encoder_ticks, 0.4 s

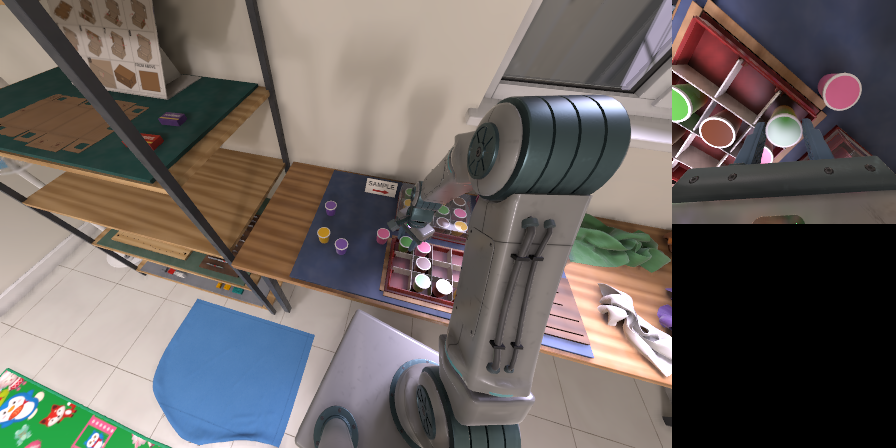R joints -30 29 -8 121 7 30 49, 453 170 80, 1 0 -100, 53 85 0, 45. Torso joints 502. Base. Camera -12 186 724, 52 29 -81, 48 -88 0
1707,2380,1960,3420,2127,2394,2607,45,502,0,0,2048

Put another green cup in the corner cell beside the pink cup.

1710,2396,1964,3420,2131,2377,2603,43,502,0,0,2048
